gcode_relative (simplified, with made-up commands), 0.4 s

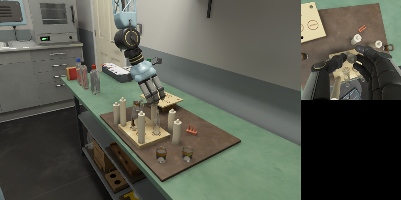R 544 -359 179, 26 -32 -91, -60 -80 11, 24, tips 0 -23 176, 30 20 177, 0 24 179, -30 18 177. Base. Camera -187 -835 550, 76 51 -40, 57 -82 2

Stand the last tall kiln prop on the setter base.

G91 G1 X-1.9 Y-1.0 Z-4.1 A0.0 B0.0 C0.0 S9.1
